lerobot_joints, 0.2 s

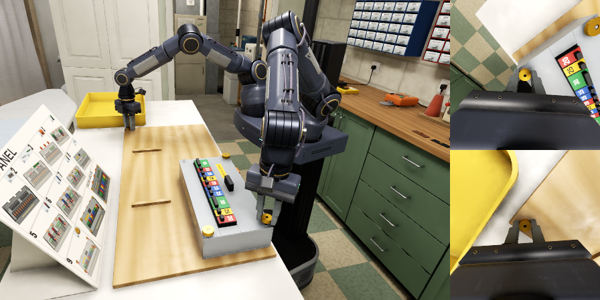R joints -4 65 -46 61 25 59 -60, 600 -361 26, 0 0 -100, -50 87 0, 24. L joints -5 51 -62 78 32 60 161, 487 469 98, 0 0 -100, 56 -83 0, 25. Torso joints 577. Base. Camera 861 850 532, -48 -75 -45, -86 51 6
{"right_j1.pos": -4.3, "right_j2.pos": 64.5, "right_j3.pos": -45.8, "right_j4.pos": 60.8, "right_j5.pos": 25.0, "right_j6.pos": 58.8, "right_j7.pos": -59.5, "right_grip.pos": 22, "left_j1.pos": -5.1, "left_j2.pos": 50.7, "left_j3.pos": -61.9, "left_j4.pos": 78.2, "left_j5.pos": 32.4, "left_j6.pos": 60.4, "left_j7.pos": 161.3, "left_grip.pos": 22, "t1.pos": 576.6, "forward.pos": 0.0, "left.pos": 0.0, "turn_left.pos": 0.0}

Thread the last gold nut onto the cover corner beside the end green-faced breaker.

{"right_j1.pos": -4.4, "right_j2.pos": 64.2, "right_j3.pos": -45.9, "right_j4.pos": 60.6, "right_j5.pos": 24.8, "right_j6.pos": 59.3, "right_j7.pos": -59.4, "right_grip.pos": 0, "left_j1.pos": -5.1, "left_j2.pos": 50.6, "left_j3.pos": -61.9, "left_j4.pos": 78.2, "left_j5.pos": 32.3, "left_j6.pos": 60.4, "left_j7.pos": 161.3, "left_grip.pos": 0, "t1.pos": 576.6, "forward.pos": 0.0, "left.pos": -0.2, "turn_left.pos": 0.0}
